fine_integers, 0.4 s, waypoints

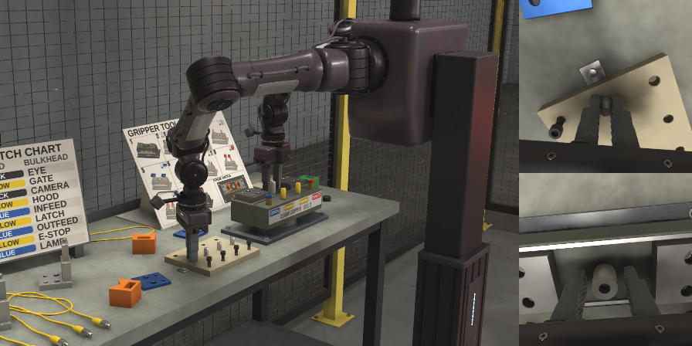R 447 -20 101, 0 0 -100, 0 -100 0, 38. L 396 360 19, 0 0 -100, 87 -50 0, 11. Base. Camera -737 1559 657, 59 -76 -25, -79 -62 1
44692,-1967,10082,31393,28,27,3825,39646,36035,1878,-27201,-15718,36,1063,0,0,0

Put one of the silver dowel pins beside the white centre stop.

44812,-2292,12699,31380,-113,20,3825,39833,35273,4643,-27382,-15422,55,0,-16,-3,1
